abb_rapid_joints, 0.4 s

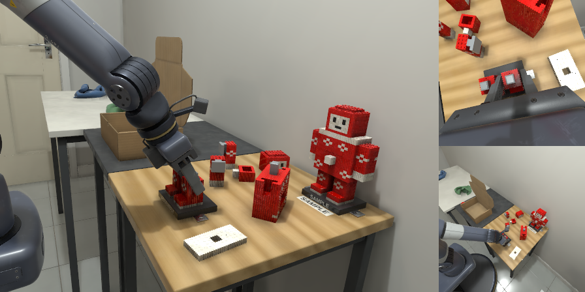R joints 33 15 115 33 26 -55, 429 -177 58, 50 -4 -86, -8 -100 0, 39. Torso joints 355. Base. Camera 132 -676 321, 55 78 -30, 82 -56 6
MoveAbsJ [33.2,15.4,114.6,32.7,26.4,-55.0], vmax, fine, tool0;
g_MoveTo 39.1;
Set_torso [355.3];
Set_base [0.0,0.0,0.0];

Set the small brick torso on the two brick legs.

MoveAbsJ [34.7,11.2,112.9,29.5,32.1,-53.1], vmax, fine, tool0;
Set_base [-0.1,0.0,0.0];
